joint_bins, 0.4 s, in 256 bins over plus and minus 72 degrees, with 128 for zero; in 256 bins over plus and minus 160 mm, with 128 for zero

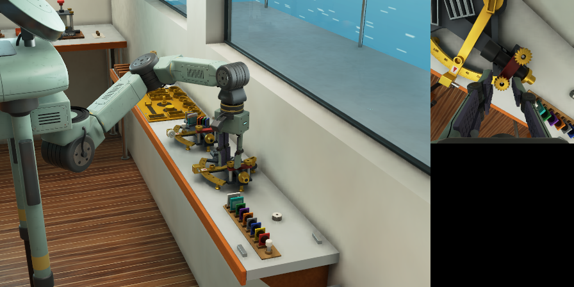R joints -34 113 75 103 64 98 75, 643 -179 92, 0 1 -100, 50 -86 0, 31. Torso joints 586. Base. Camera -29 -1547 776, 38 84 -38, 91 -41 1

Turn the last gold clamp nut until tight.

128 128 128 128 128 128 37 66 128 128 128 128
